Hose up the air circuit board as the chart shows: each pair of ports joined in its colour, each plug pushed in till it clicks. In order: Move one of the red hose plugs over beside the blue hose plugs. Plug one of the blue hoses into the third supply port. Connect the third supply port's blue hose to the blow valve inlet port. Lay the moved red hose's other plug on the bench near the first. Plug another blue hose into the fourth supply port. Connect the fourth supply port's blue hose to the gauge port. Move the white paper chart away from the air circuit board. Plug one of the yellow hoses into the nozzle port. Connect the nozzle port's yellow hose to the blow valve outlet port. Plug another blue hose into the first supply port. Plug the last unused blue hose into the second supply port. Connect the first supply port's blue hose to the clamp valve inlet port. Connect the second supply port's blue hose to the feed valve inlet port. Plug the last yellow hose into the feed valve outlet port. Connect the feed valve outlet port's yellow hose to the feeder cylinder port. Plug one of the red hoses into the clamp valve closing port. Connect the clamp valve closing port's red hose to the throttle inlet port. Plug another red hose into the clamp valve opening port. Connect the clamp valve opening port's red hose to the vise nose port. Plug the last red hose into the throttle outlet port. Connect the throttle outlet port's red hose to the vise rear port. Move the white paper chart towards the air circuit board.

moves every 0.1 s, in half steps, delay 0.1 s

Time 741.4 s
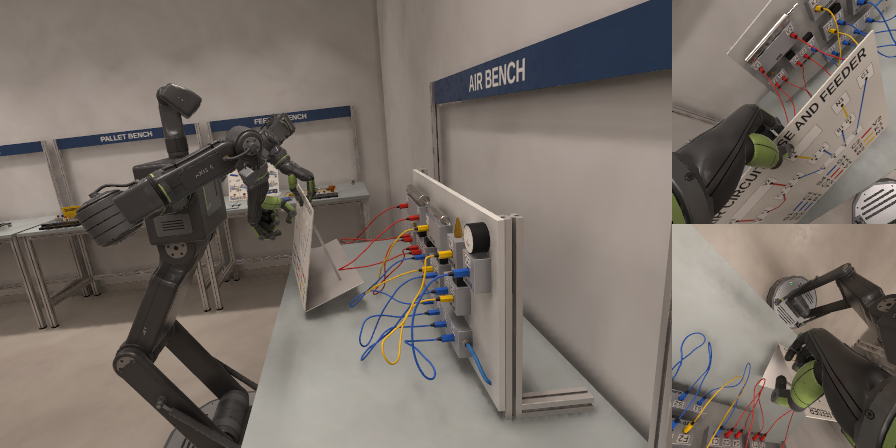C515 R465558476567568529427567510015t517526607i517568608m506544574r490540566l479539560e390532432 L468560565498600501402498518000t518458623i522445625m503450625r488453620l473437608e446502646

L510504508500524500500
L506504507500518500500t494467481m499510494
L505500504498512499500
L500504504
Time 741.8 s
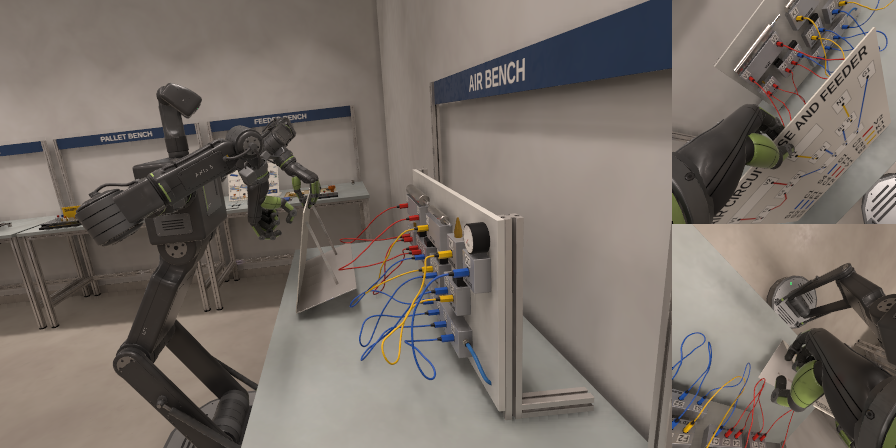C515 R465558476567568529427567510015t517526607i517568608m506544574r490540566l479539560e390532432 L471562566499600501405499532000t518458623i522445625m503450625r488452620l473437608e445505651

L497514503500502500500m502512493r500503499
L497520503
L497518501
L504514501
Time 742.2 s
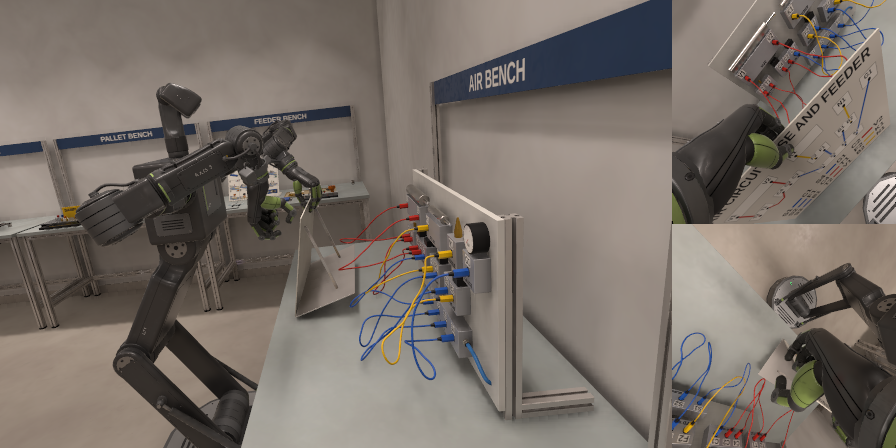C515 R465558476567568529427567510015t517526607i517568608m506544574r490540566l479539560e390532432 L471566566499600501405498533000t518458623i522445624m504449625r488452620l473437608e446507651

L514512503t494467481m501511494r501504498
L528512504
L544512504
L552512505t493468481m499510494r501505497
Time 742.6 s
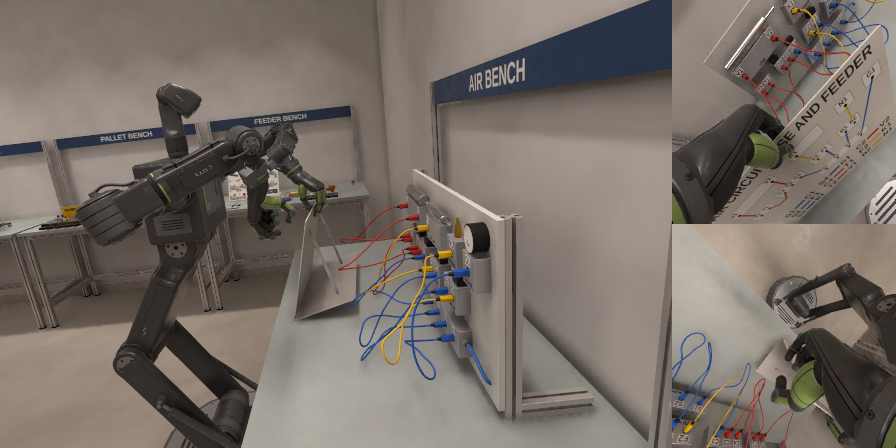C515 R465558476567568529427567510015t517526607i517568608m506544574r490540566l479539560e390532432 L477570566498600501405498532000t518458623i522445624m506449625r488452621l473437608e448511651

L554514505
L549518506
L545518504
L536516505
